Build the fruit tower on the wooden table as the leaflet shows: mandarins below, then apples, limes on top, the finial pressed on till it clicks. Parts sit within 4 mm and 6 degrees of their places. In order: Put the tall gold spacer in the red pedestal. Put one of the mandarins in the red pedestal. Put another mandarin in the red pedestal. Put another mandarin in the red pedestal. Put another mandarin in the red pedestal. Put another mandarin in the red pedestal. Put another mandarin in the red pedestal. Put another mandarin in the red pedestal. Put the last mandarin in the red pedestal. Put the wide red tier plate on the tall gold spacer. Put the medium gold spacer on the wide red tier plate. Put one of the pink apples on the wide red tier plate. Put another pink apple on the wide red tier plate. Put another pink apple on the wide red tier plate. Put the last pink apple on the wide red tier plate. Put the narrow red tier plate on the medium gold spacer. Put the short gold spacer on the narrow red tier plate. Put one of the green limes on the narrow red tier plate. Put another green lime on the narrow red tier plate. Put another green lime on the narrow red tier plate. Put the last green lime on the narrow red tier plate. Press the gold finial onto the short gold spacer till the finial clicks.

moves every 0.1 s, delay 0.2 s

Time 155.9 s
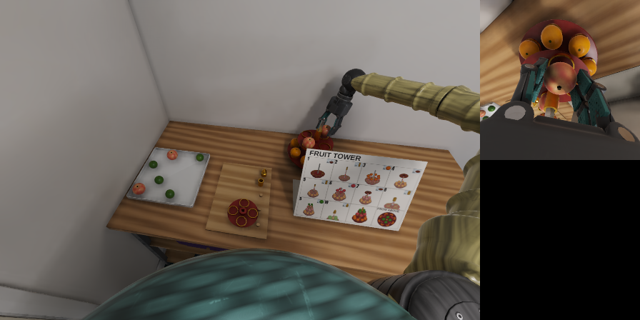C550 R599657433479597485559500419052e649570332 E487550

R498507499
R498509500
R499507500
R500504500500500500510
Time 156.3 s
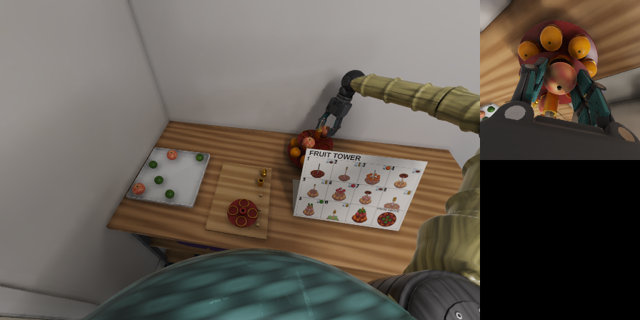C549 R599659433479597485559500419052e648570332 E487550

R499501499500500500508
hold
hold
hold
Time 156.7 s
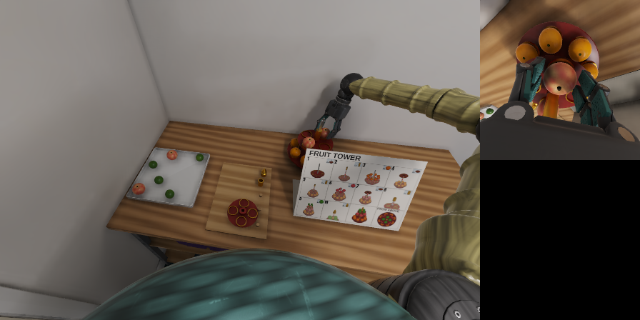C550 R599661433479597485559500419060e648571333 E487550

R500493500
R500485499
R503473497
R507465494500499500500
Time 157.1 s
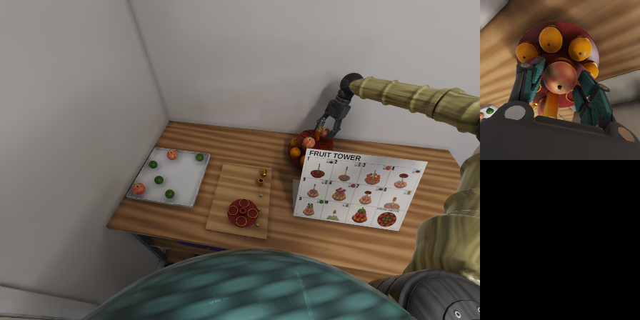C550 R599659433479597485559500419060e648570332 E487550

R515463485500497500500
R519468475500496500500
R513478462500495500500
R498489453499494500500
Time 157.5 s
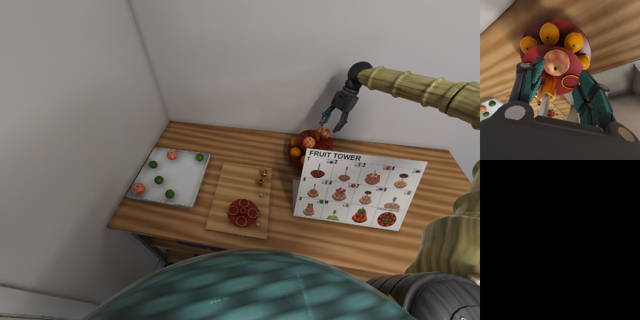C550 R604645429480597485561500421060e655566324 E487550

R479496452499494500500
R462498458499494500500e510505484
R448500470499493500500e500502500
R440502482499493500500e491499515
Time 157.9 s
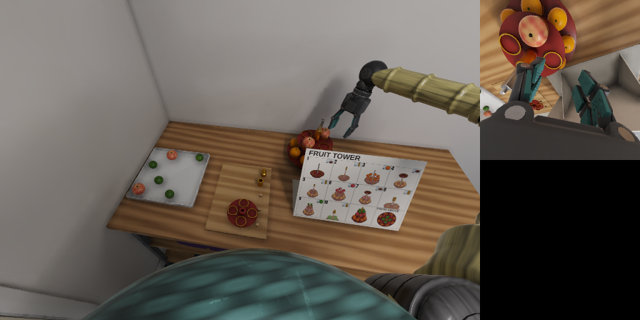C550 R600641410481597483567501426060e662566312 E487550

R435505494499494500500e482496528
R434510501499494500500e476496535
R434511505500494500500e472499538
R435513507500494501500
